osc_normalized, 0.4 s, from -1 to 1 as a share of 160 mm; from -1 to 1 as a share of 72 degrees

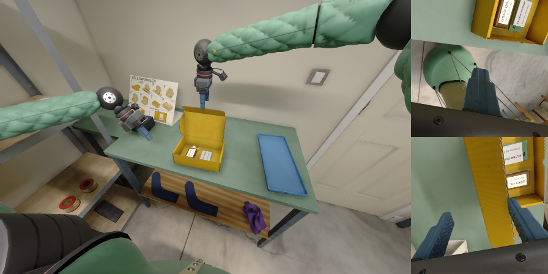R 723 214 1133, -1 0 -100, -100 -6 1, 73. L 507 413 1035, 3 -54 -84, 5 -84 54, 0. Base. Head 17 41. Camera 140 32 1451, 71 22 -67, 29 -96 0

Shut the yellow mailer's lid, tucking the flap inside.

[-0.206, -0.012, -0.137, 0.000, 0.000, 0.000, -0.32, 0.000, -0.001, 0.000, 0.000, 0.000, 0.000, 0.99, 0.000, 0.000, 0.000, 0.000, 0.000]
